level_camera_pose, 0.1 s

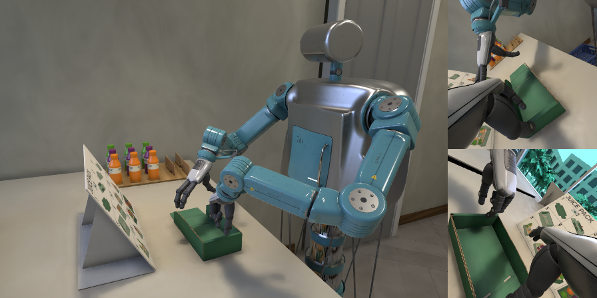R -76 451 957, -1 100 -2, -59 -2 -81, 96, tips 16 -36 107, 21 130 107, 4 130 108. L 4 464 816, 3 100 -2, 52 -4 -86, 17, tips 15 -24 124, 16 -69 126, 7 -43 73. Base. Camera 1408, 1 27 96, 100 -2 0
R481613489499600498441498419096t500500500i500500500m500500500 L501616454503600498552496414017t500500500i500500500m500500500 B500500500

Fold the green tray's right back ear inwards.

R479610491498600495455495411096m500500501 L501615455504600496557494418017
